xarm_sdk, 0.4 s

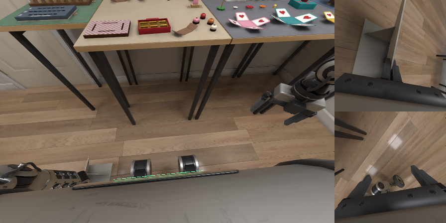R 290 -419 663, 0 0 -100, -57 -82 0, 110. L 62 498 249, -43 45 -79, 0 87 49, 3. Base. Head -5 58. Camera 109 -6 1033, 53 -5 -85, -9 -100 0
right.set_servo_cartesian([290.1, -418.9, 663.1, 179.9, -0.2, -35.0])
right.set_gripper_position(850)
left.set_servo_cartesian([61.8, 497.9, 248.5, 147.8, -21.9, -167.0])
left.set_gripper_position(21)
base.move(0.0, 0.0, 0.0)
head.move(-5.0, 57.9)

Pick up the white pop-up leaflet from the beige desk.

right.set_servo_cartesian([290.0, -419.0, 662.7, 179.9, -0.2, -35.0])
left.set_servo_cartesian([62.0, 498.3, 236.3, 147.5, -21.7, -167.0])
left.set_gripper_position(0)
base.move(0.1, 0.0, 0.0)
